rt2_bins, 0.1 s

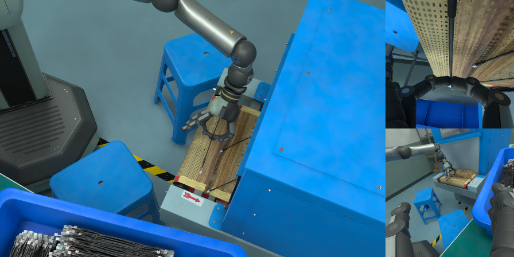R 557 -92 987, 2 98 -20, 99 -6 -16, 126, tips 0 -75 145, 23 74 147, 0 74 147, -23 74 147. L 590 557 738, 38 -49 -79, 73 68 -7, 0, tips 0 10 129, 23 -90 139, 0 -5 131, -23 -91 139. Camera 1148 159 2035, -41 24 -88, 39 92 7

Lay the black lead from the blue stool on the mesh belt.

0 128 128 128 128 128 128 0 128 128 128 128 128 128 128 128 128 128 128 128 128 129 122 128 128 128 255 128 128 128 128 128 128 128 128 128 128 128 128
